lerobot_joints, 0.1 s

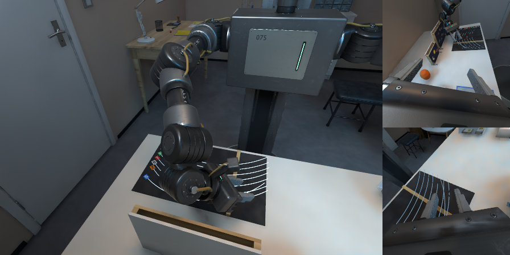R joints 95 5 -126 47 -41 79 -153, 581 -32 62, -53 60 -60, 75 66 0, 40. L joints 76 74 -60 96 -53 42 -145, 541 363 231, 31 -86 -41, -90 -12 -42, 110. Torso joints 583. Base. Camera 921 -41 529, -73 -28 -62, -33 94 -4
{"right_j1.pos": 94.8, "right_j2.pos": 4.5, "right_j3.pos": -125.8, "right_j4.pos": 47.2, "right_j5.pos": -41.2, "right_j6.pos": 79.0, "right_j7.pos": -152.6, "right_grip.pos": 37, "left_j1.pos": 76.4, "left_j2.pos": 74.0, "left_j3.pos": -60.0, "left_j4.pos": 96.2, "left_j5.pos": -52.6, "left_j6.pos": 42.4, "left_j7.pos": -144.7, "left_grip.pos": 100, "t1.pos": 583.1, "forward.pos": 0.0, "left.pos": 0.0, "turn_left.pos": 0.0}

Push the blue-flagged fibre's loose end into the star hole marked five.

{"right_j1.pos": 95.0, "right_j2.pos": 4.9, "right_j3.pos": -125.0, "right_j4.pos": 49.2, "right_j5.pos": -41.4, "right_j6.pos": 77.2, "right_j7.pos": -153.2, "right_grip.pos": 8, "left_j1.pos": 76.4, "left_j2.pos": 74.0, "left_j3.pos": -60.0, "left_j4.pos": 96.2, "left_j5.pos": -52.6, "left_j6.pos": 42.4, "left_j7.pos": -144.7, "left_grip.pos": 100, "t1.pos": 583.1, "forward.pos": 0.0, "left.pos": 0.0, "turn_left.pos": 0.0}
